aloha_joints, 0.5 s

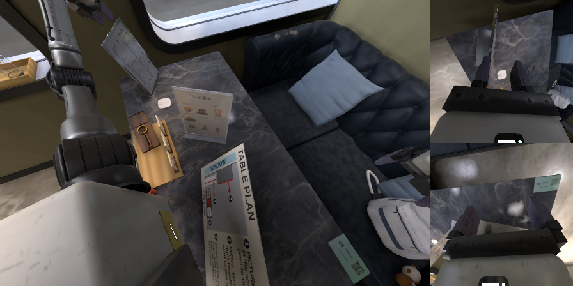R joints 89 27 -72 90 76 -102 63, 599 -121 1080, 23 -2 -97, -7 -100 0, 94. L joints -33 70 92 65 58 -101 6, 168 890 1095, 46 24 -86, 81 -52 28, 40. Torso joints 287. Base. Camera 191 52 1413, 21 35 -91, 86 -51 0
[-0.574, 1.220, 1.608, 1.140, 1.017, -1.768, 0.098, 0.43, 1.557, 0.475, -1.256, 1.567, 1.334, -1.779, 1.103, 1.00, 0.287, 0.000, 0.000, 0.000]

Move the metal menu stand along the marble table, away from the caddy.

[-0.570, 1.248, 1.628, 0.985, 1.011, -1.731, -0.026, 0.43, 1.558, 0.474, -1.257, 1.566, 1.334, -1.779, 1.103, 1.00, 0.287, 0.000, 0.000, 0.000]
